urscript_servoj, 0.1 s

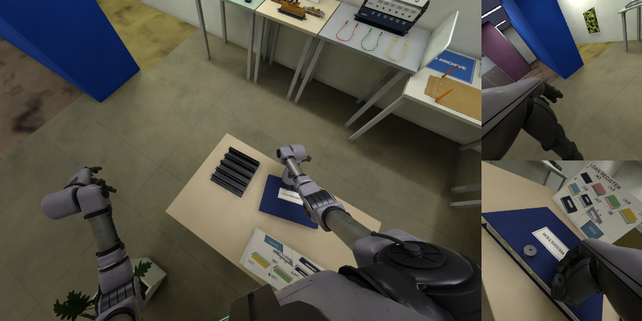R joints 16 12 49 23 -101 -163, 320 -366 829, 1 0 -100, -89 45 -1, 26, tips 15 26 124, 22 67 126, 5 67 125, -11 40 66, -27 38 59. L joints 14 23 96 10 -68 27, 576 432 1112, 14 -6 -99, -92 -39 -11, 96, tips 15 12 123, 26 -105 124, 5 -106 125, -16 -106 122, -40 -102 103. Torso joints 679. Base. Camera 212 -21 1766, 34 -14 -93, -37 -93 0
servoj([0.2879, 0.2056, 0.8553, 0.4081, -1.7681, -2.8429]) # right
rq_move(186) # right
set_thumb([0.015, 0.026, 0.124]) # right
set_index([0.022, 0.067, 0.126]) # right
set_middle([0.005, 0.067, 0.125]) # right
set_ring([-0.011, 0.040, 0.066]) # right
set_little([-0.027, 0.038, 0.059]) # right
servoj([0.2529, 0.3945, 1.6672, 0.1750, -1.1880, 0.4764]) # left
rq_move(0) # left
set_thumb([0.015, 0.012, 0.123]) # left
set_index([0.026, -0.105, 0.124]) # left
set_middle([0.005, -0.106, 0.125]) # left
set_ring([-0.016, -0.106, 0.122]) # left
set_little([-0.040, -0.102, 0.103]) # left
set_torso([0.679])
set_base([0.000, 0.000, 0.0000])

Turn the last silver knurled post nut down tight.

servoj([0.2936, 0.2056, 0.8399, 0.4117, -1.7579, -2.8399]) # right
rq_move(202) # right
set_thumb([0.015, 0.025, 0.124]) # right
set_index([0.021, 0.060, 0.126]) # right
set_middle([0.005, 0.062, 0.125]) # right
set_little([-0.027, 0.038, 0.060]) # right
servoj([0.2530, 0.3952, 1.6673, 0.1758, -1.1883, 0.4763]) # left
set_base([0.000, 0.000, -0.0001])
